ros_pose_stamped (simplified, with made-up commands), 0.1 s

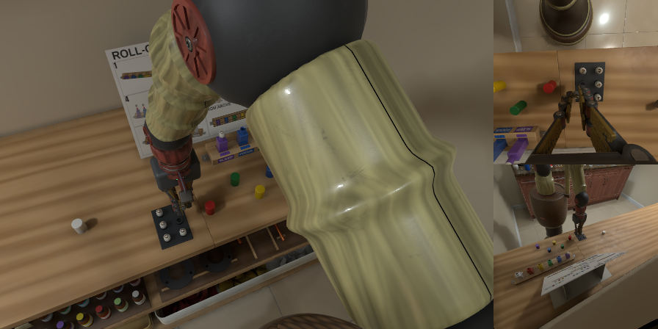R 338 406 69, -1 1 -100, -68 73 1, 13. Base. Camera 11 172 796, 55 14 -82, 33 -94 6
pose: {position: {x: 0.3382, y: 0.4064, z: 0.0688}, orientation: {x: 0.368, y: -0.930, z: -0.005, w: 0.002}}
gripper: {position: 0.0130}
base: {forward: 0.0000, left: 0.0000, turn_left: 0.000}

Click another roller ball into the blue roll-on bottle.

pose: {position: {x: 0.3874, y: 0.3944, z: 0.0911}, orientation: {x: 0.368, y: -0.930, z: -0.002, w: 0.003}}
gripper: {position: 0.0071}
base: {forward: 0.0001, left: 0.0000, turn_left: 0.000}
